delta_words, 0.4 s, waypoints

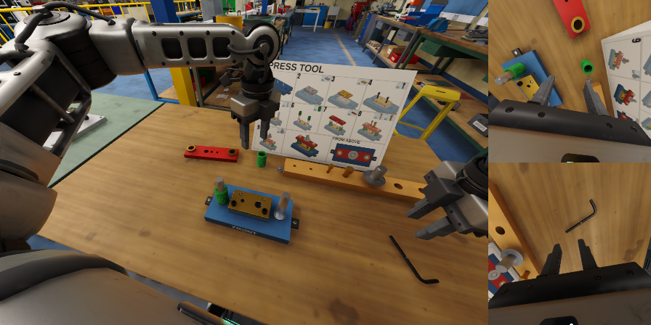R 349 316 138, 0 100 0, -28 0 -96, 32. L 28 268 347, 1 100 -1, 77 0 64, 56. Base. Head 19 46. Camera 409, 0 72 70, 100 0 0

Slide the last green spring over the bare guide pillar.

R right 0 tipaway 0 L right 30 down 51 away 39 tipaway 1 B500500500 E500500
